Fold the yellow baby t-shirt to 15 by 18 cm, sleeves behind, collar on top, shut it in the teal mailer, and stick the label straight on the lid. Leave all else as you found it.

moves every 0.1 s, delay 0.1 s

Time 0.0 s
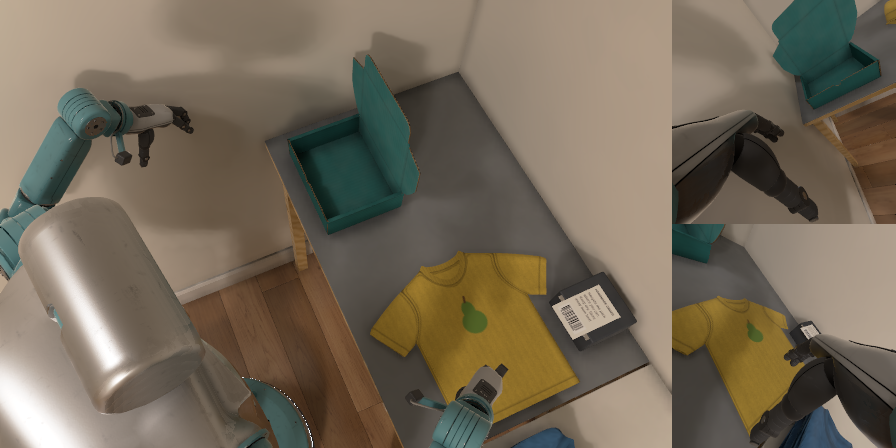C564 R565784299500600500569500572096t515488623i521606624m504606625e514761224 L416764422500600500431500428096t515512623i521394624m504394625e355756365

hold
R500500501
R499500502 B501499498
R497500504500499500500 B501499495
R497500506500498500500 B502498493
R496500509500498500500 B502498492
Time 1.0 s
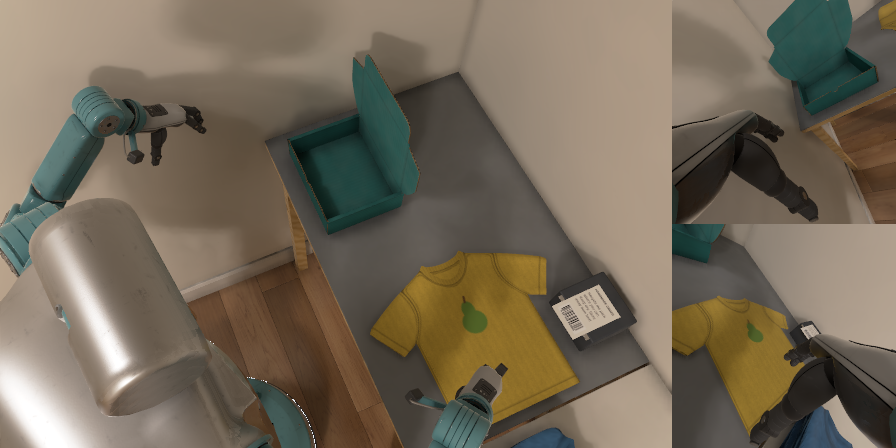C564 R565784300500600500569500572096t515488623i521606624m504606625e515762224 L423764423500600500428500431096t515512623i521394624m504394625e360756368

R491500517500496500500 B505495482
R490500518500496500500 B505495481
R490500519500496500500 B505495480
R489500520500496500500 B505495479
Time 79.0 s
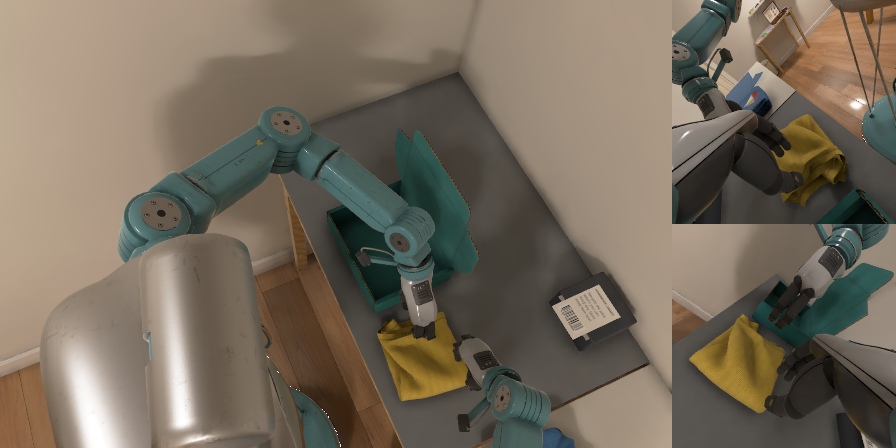C564 R566793313500600500477500597034t515522624i521571625m504571625e552735223 L540788336498600505463494593036t515479624i521428625m505428626e479726400

L498501475
L499502475498501499500
L500503475
L500504474498501500500
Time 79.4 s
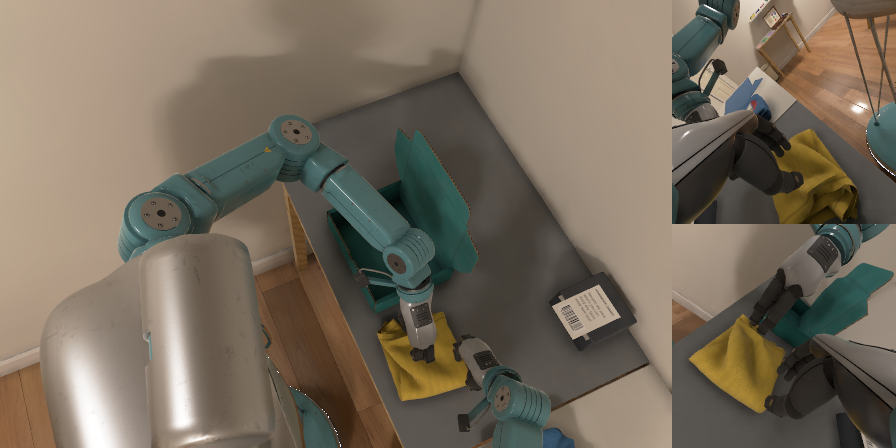C564 R566792313500600500477500597034t515522624i521571625m504571625e552735223 L540788325499600503464497593036t515479624i521428625m505428626e483727396

L501505474
L501505473499501499500
L502506472499501499500
L502506474498501499500
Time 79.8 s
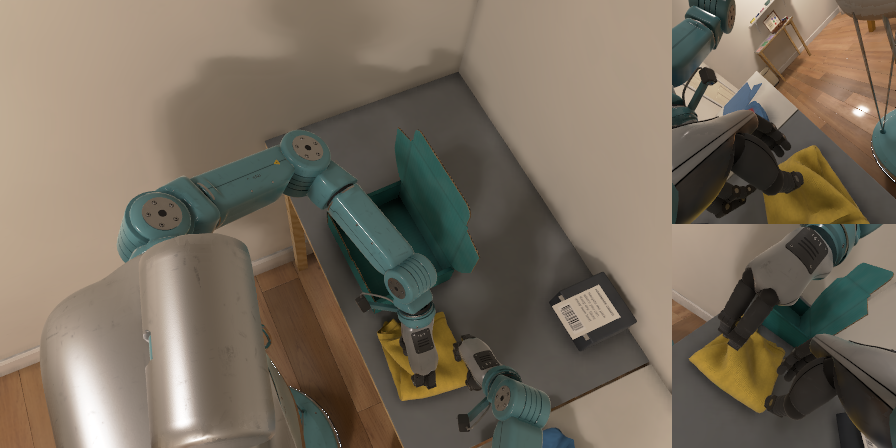C564 R566793313500600500477500597034t515522624i521571625m504571625e552735223 L540790313499600501466499594036t515479624i521428625m505428626e487730390

L501504484
hold
R500500500
L500500500
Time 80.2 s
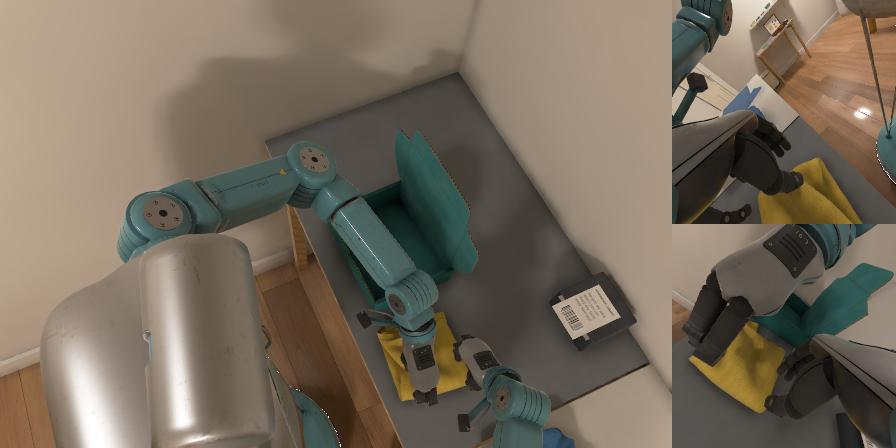C564 R566792313500600500477500597034t515522624i521571625m504571625e552735223 L540792308500600500466500594036t515479624i521428625m505428626e490733386

hold
R500500498 L501500498 B500500501
R500500496 L500500497500501500500 B501501503
R500500493500501500500 L500500495 B502501506
R500500491500502500500 L500500493500502500500 B502501508
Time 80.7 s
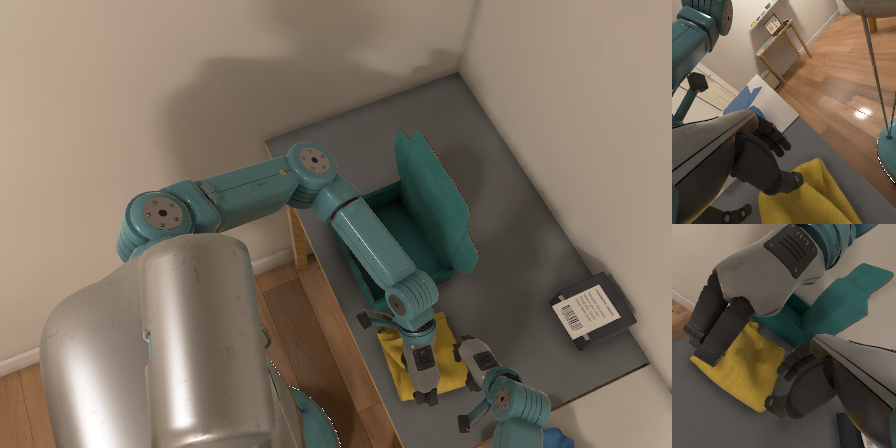C564 R566792313500600500477500597034t515522624i521571625m504571625e553735223 L541792308500600500467500594036t515479624i521428625m505428626e490733386

R501500489500502500500 L500500490500502500500 B503502510
R501500486500503500500 L500500488500503500500 B503502513
R501500485500503500500 L500500487500503500500 B504502515
R500500482500503500500 L500500485500503500500 B504503516
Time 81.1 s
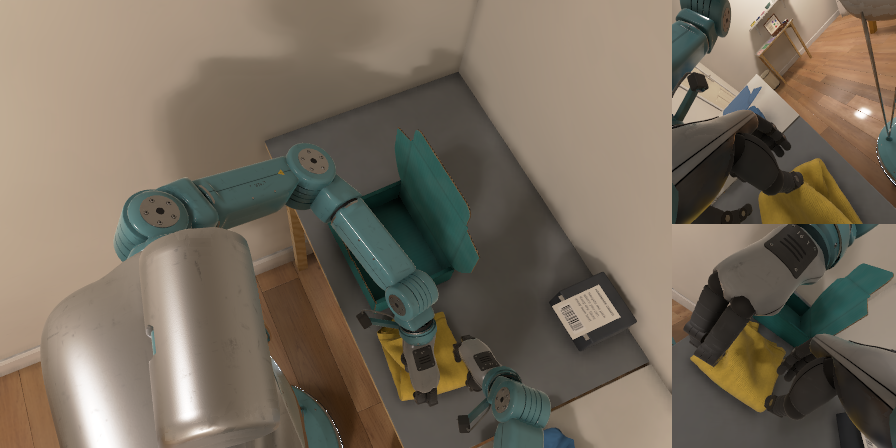C564 R566793313500600500477500597034t515522624i521571625m504571625e555734222 L541792308500600500467500594036t515479624i521428625m505428626e489733385

R501500480500504500500 L500500484500504500500e509498490 B505503517
R501500479500504500500 L499500483500504500500 B505503519
R501500478500504500500 L500500481500504500500 B506503521
R500501476499504500500 L500500480500504500500 B506504522
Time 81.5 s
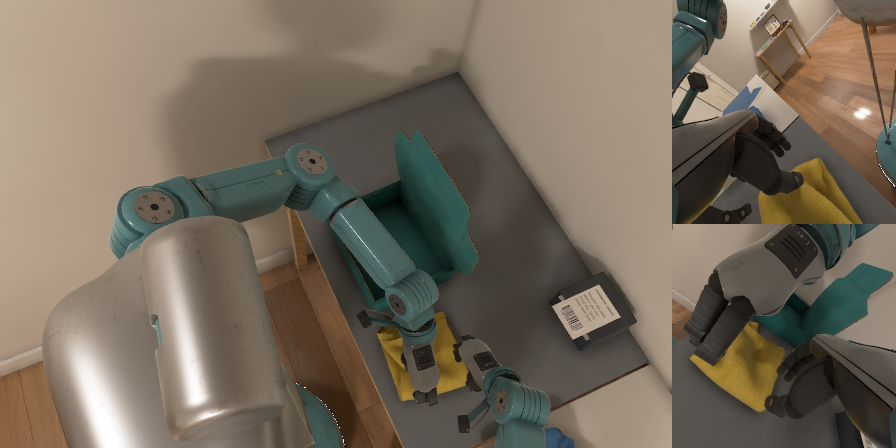C564 R566792313500600500477500597034t515522624i521571625m504571625e558733221 L541792308500600500467500594036t515479624i521428625m505428626e489733385

R500500475499505500500 L499500479500505500500 B506504522
R500500475500505500500e496491475 L499500479500505500500 B506504522
R501500474500505501500 L500500479500505500500 B506504523
R501500474500505501500 L500500479500505500500 B506504523
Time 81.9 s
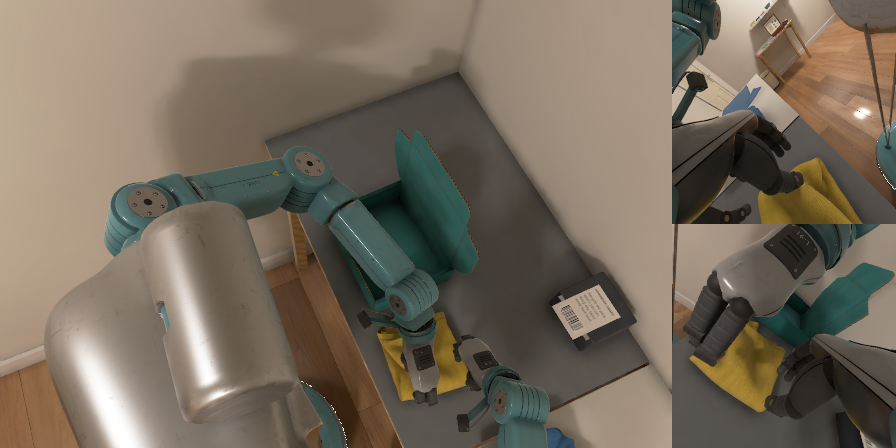C564 R566792313501600500477500597034t515522624i521571625m504571625e562731221 L540792308500600500467500594036t515479624i521428625m505428626e488734384

R500500475500505500500 L499500479500505500500 B506504523
R500500475500504500500 L499500479500505500500 B506503523
R500500476500504500500 L500500480500504500500 B506503522
R501501477500504500500 L500500481500504500500 B505504520
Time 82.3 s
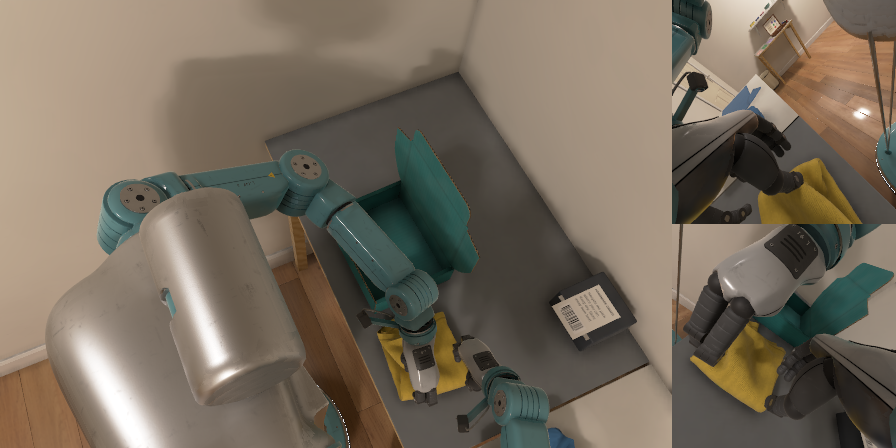C564 R566792313500600500477500597034t515522624i521571625m504571625e566727221 L540792308500600500467500594036t515479624i521428625m505428626e486734382

R501500479500504500500 L499500482500504500500 B505504519
R500500480500504500500 L499500483500504500500 B505503518
R500500481500504500500 L500500484500503500500 B505502517
R501500483500503501500 L501500486500503500500 B504502515
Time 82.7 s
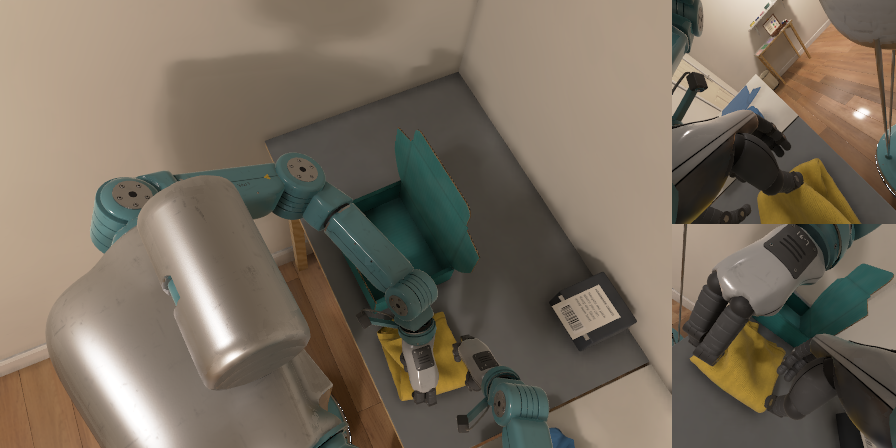C564 R566792313500600500477500597034t515522624i521571625m504571625e568723222 L540792308500600500467500594036t515479624i521428625m505428626e485735381

R500500486500502501500 L500500488500503499500 B503502513
R500500489500502500500 L499500490500502499500 B503502511
R500500490499502500500 L500500492500502500500 B502502509
R501500493 L501500495 B502501507
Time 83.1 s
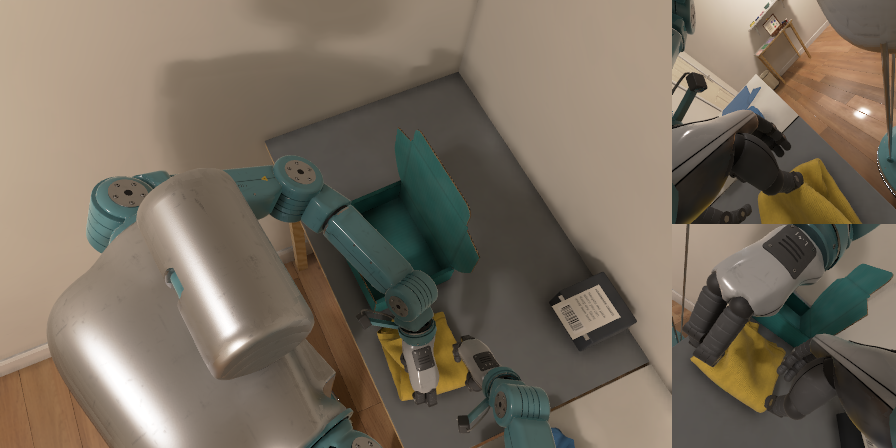C564 R566792313500600501477499597034t515522624i521571625m504571625e570720223 L540792307500600500467500594036t515479624i521428625m505428626e484735380

R500500495500501500500 L500499496 B501501504
hold
hold
hold
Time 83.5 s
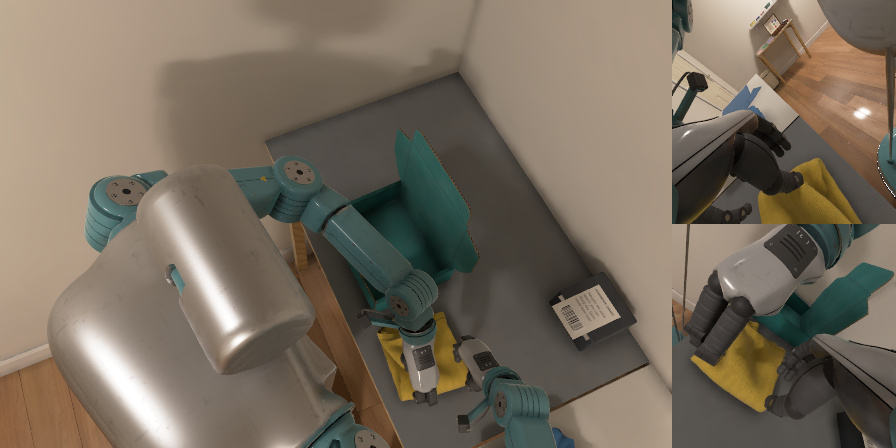C564 R566793313500600500477500597034t515522624i521571625m504571625e570718223 L540792308500600500466500594036t515479624i521428625m505428626e484735380

hold
R500503498501500500500 L501503498
R501505496502499500500t500505500i500497500m500498500 L501505496501501500500
R501507495502499500500t500501500i500498500m500499500 L501508495502502501500
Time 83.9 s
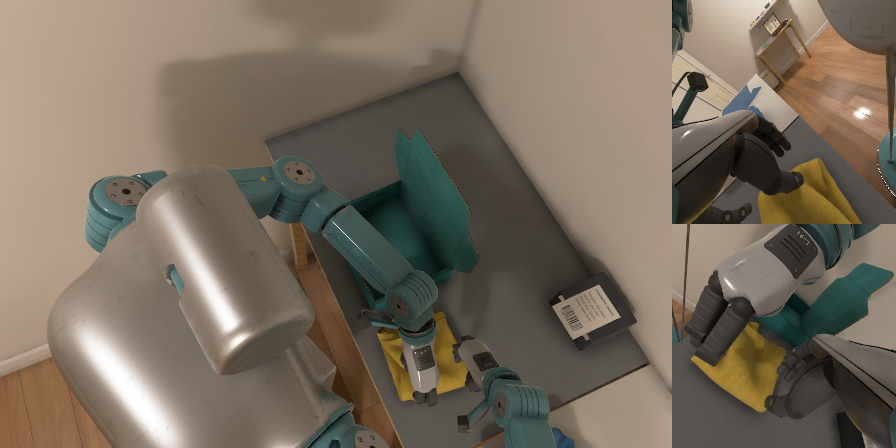C564 R566793312500600501477499597034t515522624i521571625m504571625e570718223 L540792307500600500466500594036t515479624i521428625m505428626e484735379

R501509494503499499500t500504500i500498500m500498500 L501509495502502501500e501506489
R501511494503499499500t500499500i500501500m501500500 L502511495502501501500e500509487
R501511495503498500500 L502511494502501500500e500509487
R500512496504498500500 L501512495503502500500
